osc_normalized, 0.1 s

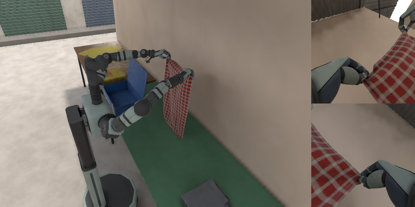R 661 -149 673, 80 20 -57, 55 15 82, 0, tips 12 44 101, 14 49 106, 2 45 105, -10 41 102. L 663 152 672, 67 -47 -57, -47 33 -82, 0, tips 11 -44 101, 18 -45 105, 2 -47 105, -11 -41 102. Base. Camera -108 -1123 1330, 37 71 -59, 89 -45 2

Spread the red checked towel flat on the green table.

[0.020, 0.001, -0.009, 0.000, 0.000, 0.000, 1.00, 0.000, 0.000, 0.000, 0.000, 0.000, 0.000, 0.000, 0.000, 0.000, 0.000, 0.000, 0.000, 0.019, 0.001, -0.009, 0.000, 0.000, 0.000, 1.00, 0.000, 0.000, 0.000, 0.000, 0.000, 0.000, 0.000, 0.000, 0.000, 0.000, 0.000, 0.000, 0.096, 0.000, -0.002]
